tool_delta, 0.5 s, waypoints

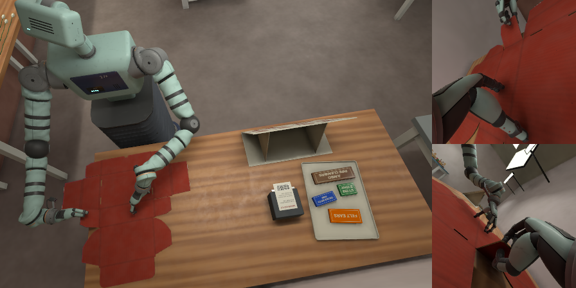R -604 1010 150, 66 75 2, 75 -66 2, 5, tips 14 25 91, 16 48 92, 5 37 54. L -386 1041 212, -1 100 -1, 57 1 82, 81, tips 13 11 103, 17 -86 105, 2 -91 104. Base. Camera 1053, -4 90 43, 100 4 0

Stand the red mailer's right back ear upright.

R499567536519486519534t499475503i497521500m500499509 L500502508496500500500t500499500i501497498m503502502 B500500500
